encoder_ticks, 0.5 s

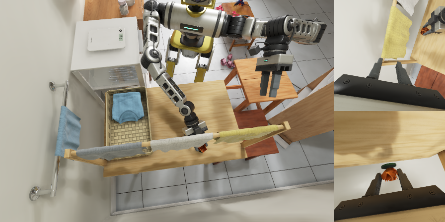R joints 88 -12 -115 48 -114 20 48, 633 188 62, 62 55 -56, -66 75 0, 44. L joints 142 67 -103 115 76 -84 -27, 473 326 392, 80 17 -57, -53 -22 -82, 38. Torso joints 282. Base. Camera 829 60 885, -38 -10 -92, -26 97 0
3054,1916,734,2592,747,2275,2589,44,3667,2811,878,3360,2912,1087,1740,38,282,0,0,2048

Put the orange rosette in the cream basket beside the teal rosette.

3139,2093,780,2865,593,2393,2768,41,3667,2812,877,3361,2912,1088,1741,38,282,0,0,2048
